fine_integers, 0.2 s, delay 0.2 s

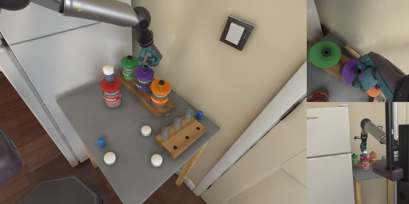R 690 -105 152, -32 5 -95, 92 -23 -32, 11, tips 17 28 107, 18 62 108, 6 45 64, -10 43 57, -22 41 51. Camera 171 -468 630, 58 34 -74, 57 -82 7
69017,-10457,15203,-22734,-17761,3234,1065,1728,2792,10657,1801,6246,10774,639,4468,6374,-1013,4305,5661,-2183,4145,5142

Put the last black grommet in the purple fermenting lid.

69045,-10412,14617,-24117,-18791,1536,0,1686,2931,10545,1882,5679,10523,637,4470,6365,-1040,4243,5684,-2134,4102,5181
